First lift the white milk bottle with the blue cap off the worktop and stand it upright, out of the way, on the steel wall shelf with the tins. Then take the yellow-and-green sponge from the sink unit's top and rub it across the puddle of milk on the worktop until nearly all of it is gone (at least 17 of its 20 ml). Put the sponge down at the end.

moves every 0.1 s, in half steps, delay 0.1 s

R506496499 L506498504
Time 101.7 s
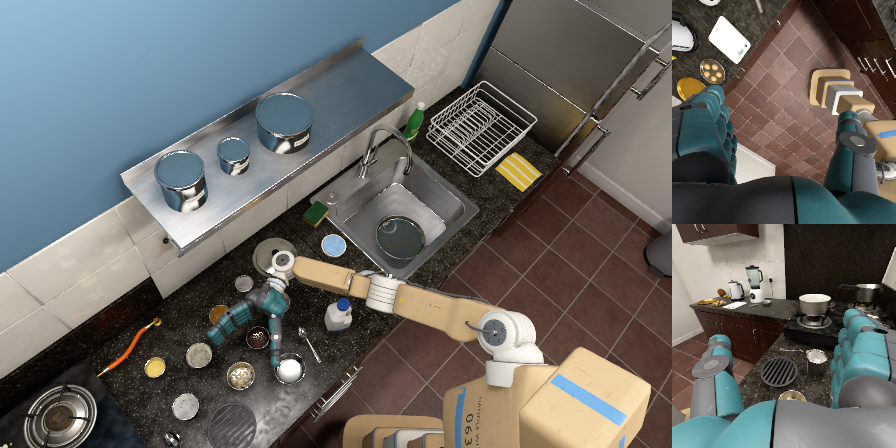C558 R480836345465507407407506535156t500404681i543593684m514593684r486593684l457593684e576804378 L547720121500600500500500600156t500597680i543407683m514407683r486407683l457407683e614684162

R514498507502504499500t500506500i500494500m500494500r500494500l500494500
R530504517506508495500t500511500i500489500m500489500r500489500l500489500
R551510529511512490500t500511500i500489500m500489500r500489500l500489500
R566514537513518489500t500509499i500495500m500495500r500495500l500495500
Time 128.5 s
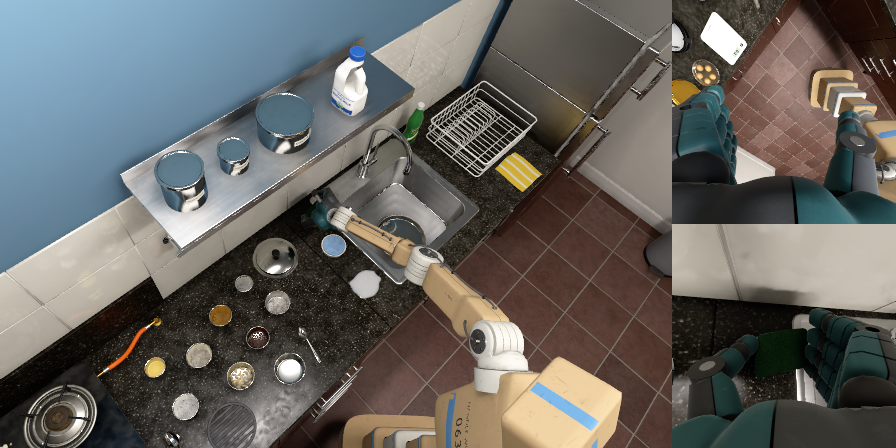C558 R529892498469575559572478566071t500449681i543545684m514545684r486545684l457545684e609816407 L547739122501600500500500600156t500597680i543407683m514407683r486407683l457407683e613703163

Rt500505499i500496499m500496499r500496499l500496499
R503498496501500502500t500511499i500496499m500496499r500496499l500496499
R503494496t500511499
R508476494i500496500m500496500r500496500l500496500
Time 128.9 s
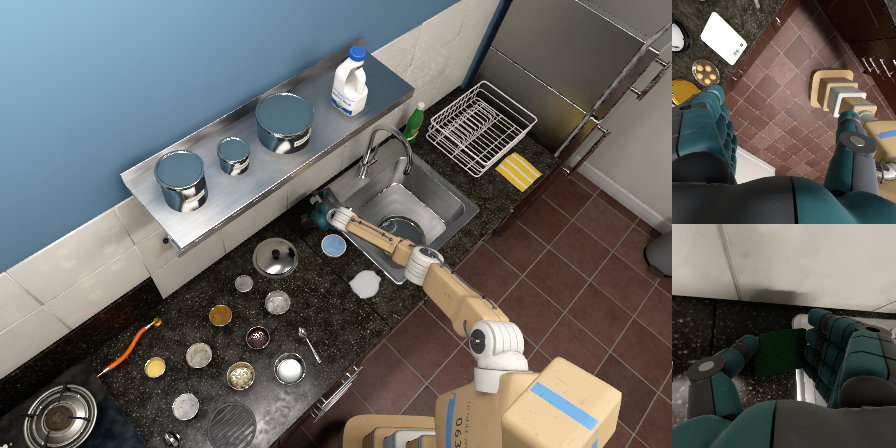C558 R530892498469574559572478566067t500450680i543543683m514543683r486543683l457543683e609817407 L547739122501600500500500600156t500597680i543407683m514407683r486407683l457407683e613703163

R514452487500500500500t500509499i500495500m500495500r500495500l500495500
R530436475499496498500i500495500m500495500r500495500l500495500
R546428458498490496500t500508500i500495500m500495500r500495500l500495500
R564442439495482494500t500508500i500495500m500495500r500495500l500495500
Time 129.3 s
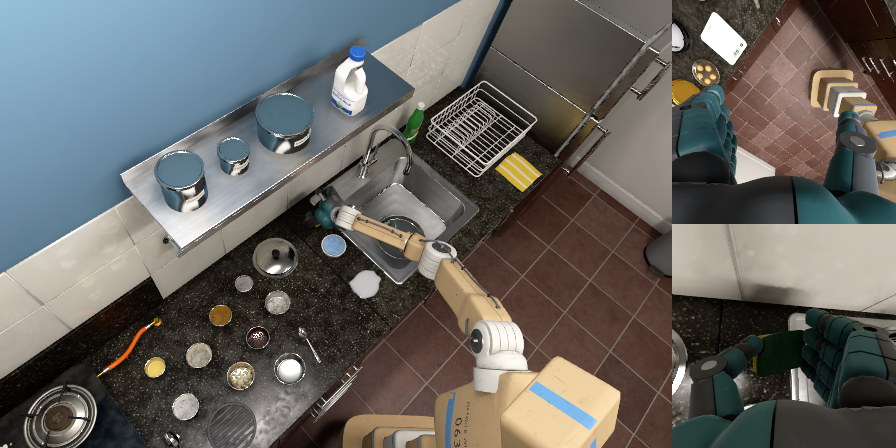C558 R534883494468574559571477567059t500455680i543539683m514539683r486539683l457539683e620814411 L547739122501600500500500600156t500597680i543407683m514407683r486407683l457407683e613703163

R571462426492476493500i500495500m500495500r500495500l500495500
R572480419491476491500t500504500
R570490414490476489500
R568500410490474489500t500502500i500497500m500497500r500497500l500497500
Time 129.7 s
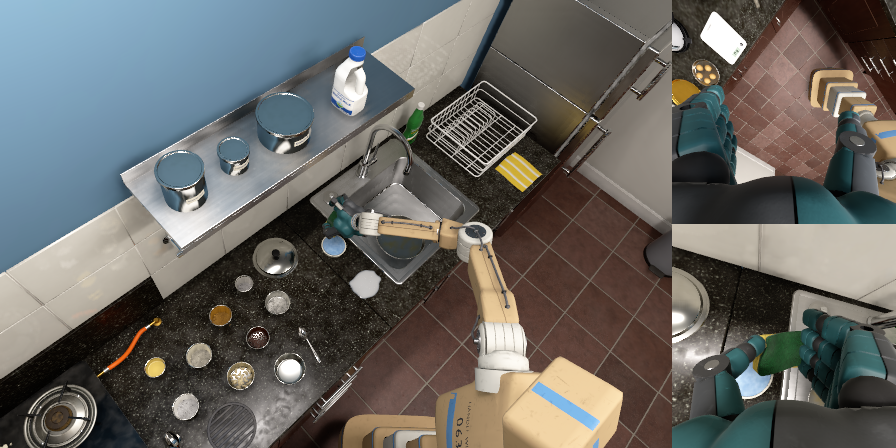C558 R548876478464578550558477578052t500458680i543536683m514536683r486536683l457536683e644798420 L548739122501600500500500600156t500597680i543407683m514407683r486407683l457407683e613703163

R567506408490474489500t500501500i500498500m500498500r500498500l500498500
R566512411490476489500
R565516413490478489500t500501500
R558524421492484493500
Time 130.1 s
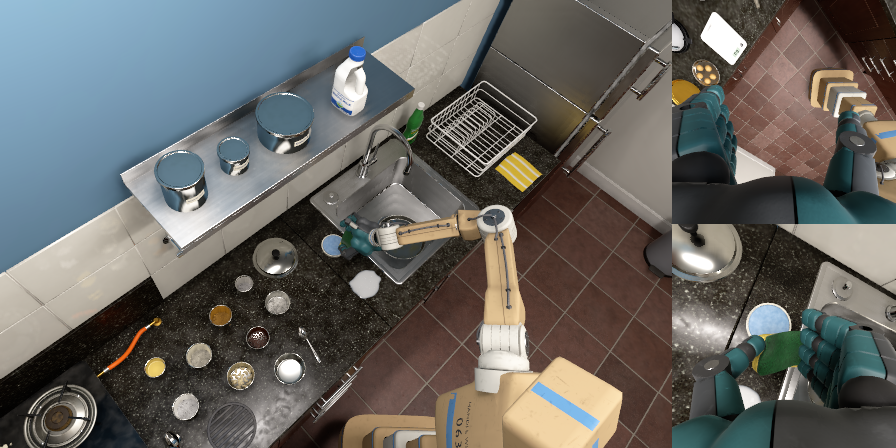C558 R562879459462583540541477588052t500457680i543535684m514535684r486535684l457535684e654778423 L547739122501600500500500600156t500597680i543407683m514407683r486407683l457407683e612703163

R547528436496492495500t500501500
R537528451
R527522465
R515512480
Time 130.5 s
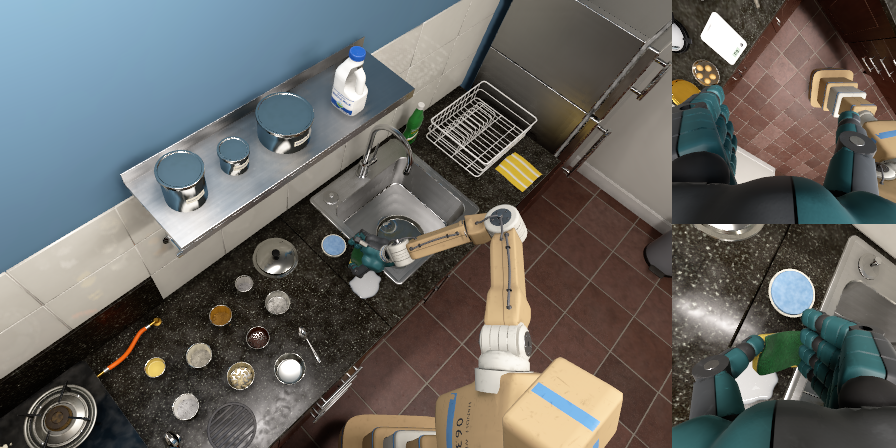C558 R570885446462585536536478591053t500456680i543535684m514535684r486535684l457535684e659775422 L548739122501600500500500600156t500597680i543407683m514407683r486407683l457407683e612703163

R507502492
hold
hold
Rr500499500
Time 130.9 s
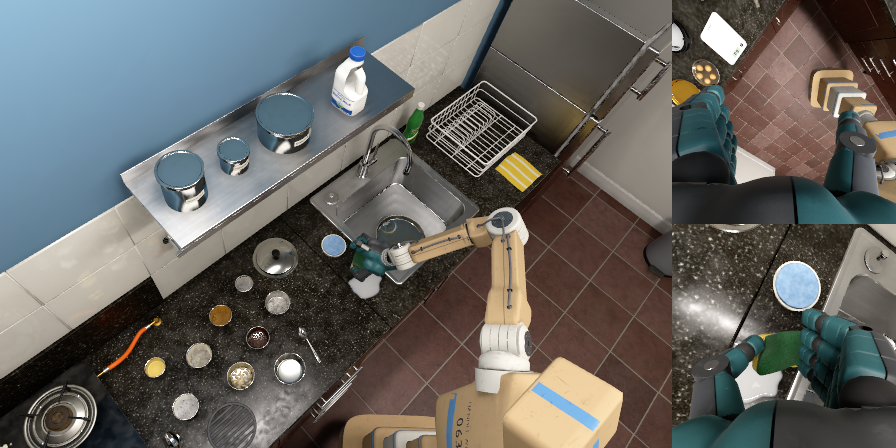C558 R572887445462586535536479591053t500456680i543535684m514535684r486535684l457535684e661778421 L547739122501600500500500600156t500597680i543407683m514407683r486407683l457407683e612703163

hold
R503496501
R503498501i500499500m500499500
hold
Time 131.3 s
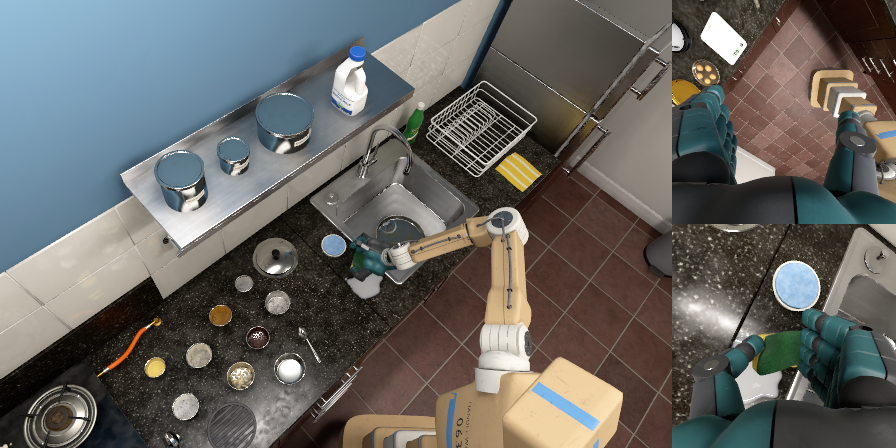C558 R572887445462586535536479591053t500456680i543535684m514535684r486535684l457535684e661777421 L548739122501600500500500600156t500597680i543407683m514407683r486407683l457407683e612703163

hold
hold
R502502499
R502514499
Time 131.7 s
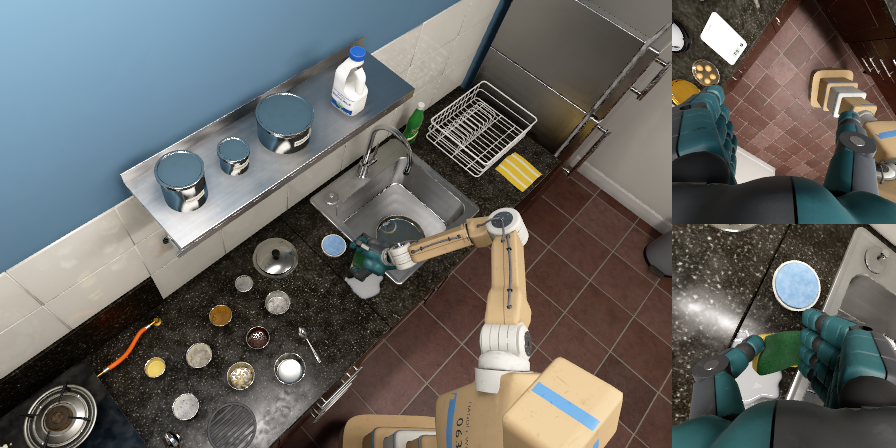C558 R572887445462586535536478591053t500456680i543535684m514535684r486535684l457535684e661778421 L548739122501600500500500600156t500597680i543407683m514407683r486407683l457407683e612703163

R497522495
R488522484 L504498500
R478512468
R469498455t500502500
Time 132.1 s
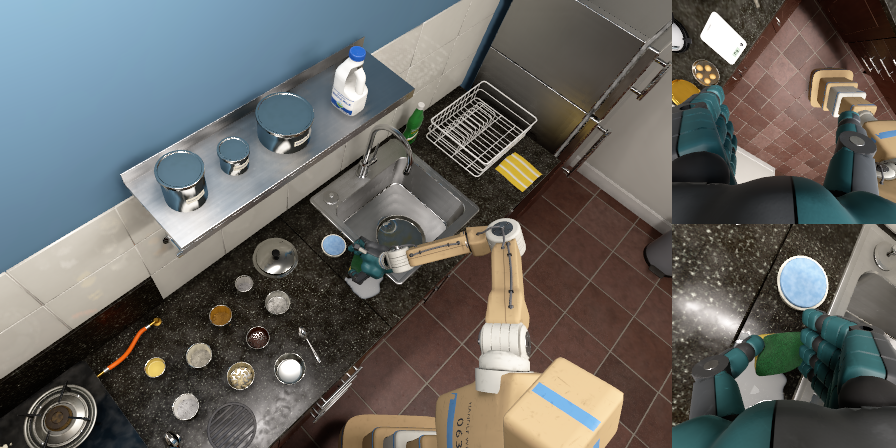C558 R570892443463586536536478591054t500456680i543536684m514536684r486536684l457536684e664788419 L548739122501600500500500600156t500597680i543407683m514407683r486407683l457407683e612703163

R469494444
R477498438
R482500433
R486498434
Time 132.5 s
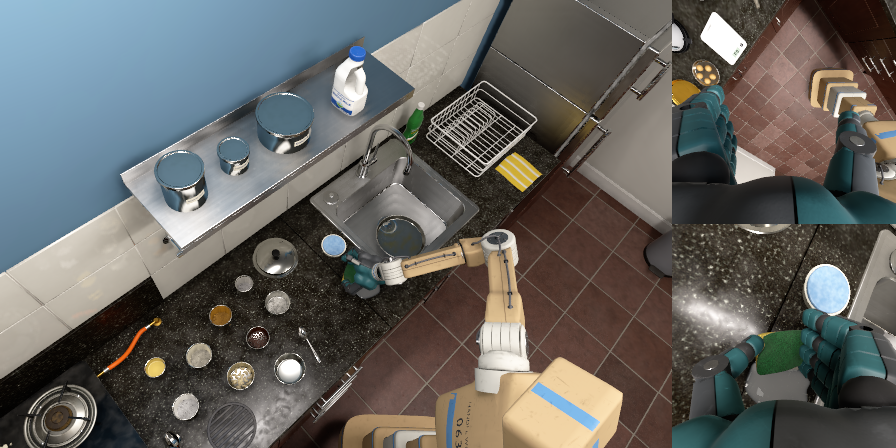C558 R564891431463586536536478591054t500456681i543536684m514536684r486536684l457536684e664799416 L547739122501600500500500600156t500597680i543407683m514407683r486407683l457407683e612703163

R488498433
R489498434
R501500437
R525500446
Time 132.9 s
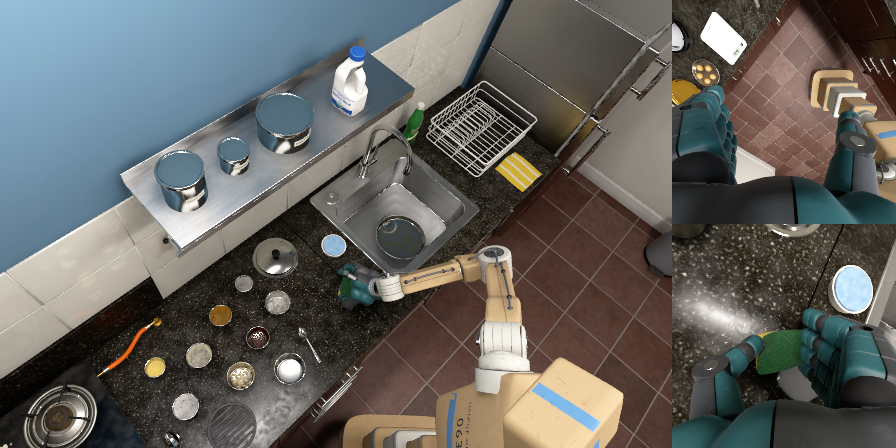C558 R561891417462585536536478591054t500455681i543536684m514536684r486536684l457536684e664812409 L548739122501600500500500600156t500597680i543407683m514407683r486407683l457407683e612703163

R544500466
R555500494
R549502523
R534502548
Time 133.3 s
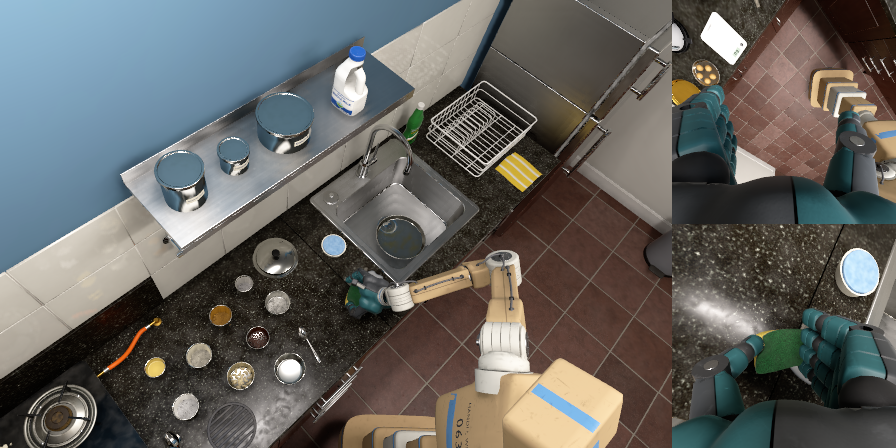C558 R569891412462585536536478591055t500455681i543536684m514536684r486536684l457536684e671813406 L548739121501600500500500600156t500597680i543407683m514407683r486407683l457407683e612703163

R523502562
R519500568
R518500567
R520500566
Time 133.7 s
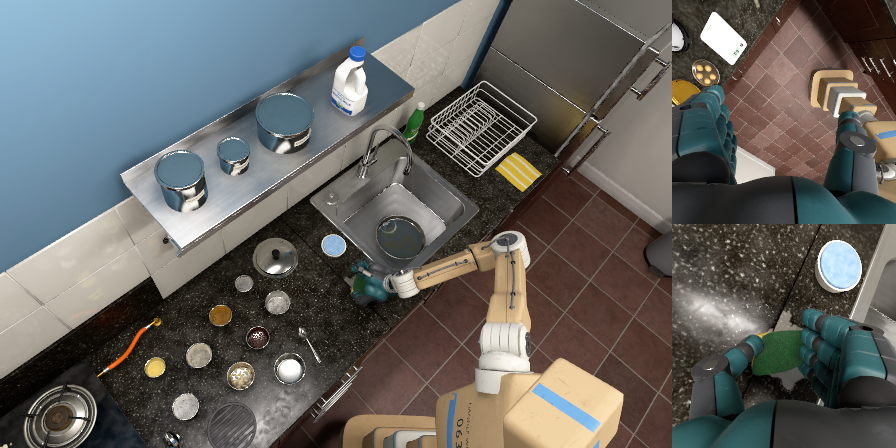C558 R574891425462586535536479591055t500454681i543535684m514535684r486535684l457535684e671797414 L547739122501600500500500600156t500597680i543407683m514407683r486407683l457407683e612703163

R520498566
R521498567
R525500561
R533500551
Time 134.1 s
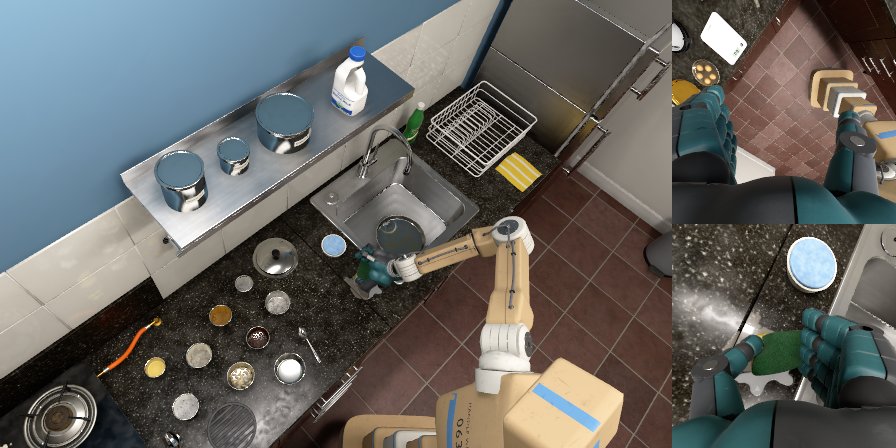C558 R578892438462586535536479591055t500454681i543535684m514535684r486535684l457535684e667784418 L548739122501600500500500600156t500597680i543407683m514407683r486407683l457407683e612703163

R544498528
R553498495
R547500464
R527500445
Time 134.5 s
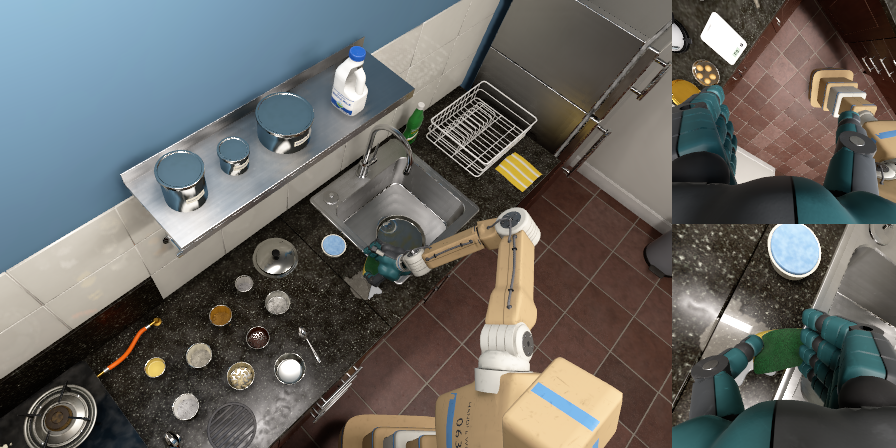C558 R586892442462586535536479591055t500454681i543535684m514535684r486535684l457535684e667775419 L547739122501600500500500600156t500597680i543407683m514407683r486407683l457407683e612703163

R507498435
R492498433
R485498432
R482498431
